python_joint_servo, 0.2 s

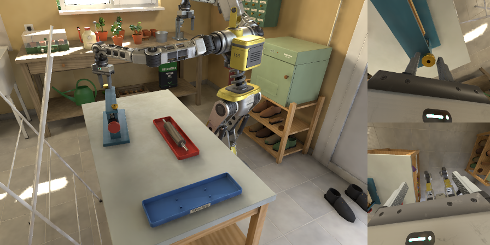R joints 126 3 -100 67 -54 97 -117, 436 31 412, 0 0 -100, 0 -100 0, 110. L joints 62 76 -46 45 73 -97 85, 357 687 195, 0 0 -100, 87 50 0, 42. Torso joints 429. Base. Camera -908 1183 720, 66 -56 -51, -65 -76 0
right.servo_j([2.197, 0.045, -1.751, 1.168, -0.941, 1.690, -2.036])
right.gripper.move(0.110)
left.servo_j([1.078, 1.324, -0.796, 0.779, 1.280, -1.692, 1.482])
left.gripper.move(0.042)
torso.move(0.429)
base.move(0.000, 0.000, 0.000)

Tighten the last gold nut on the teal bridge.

right.servo_j([2.198, 0.045, -1.751, 1.169, -0.941, 1.689, -2.036])
left.servo_j([1.052, 1.321, -0.757, 0.783, 1.265, -1.696, 1.961])
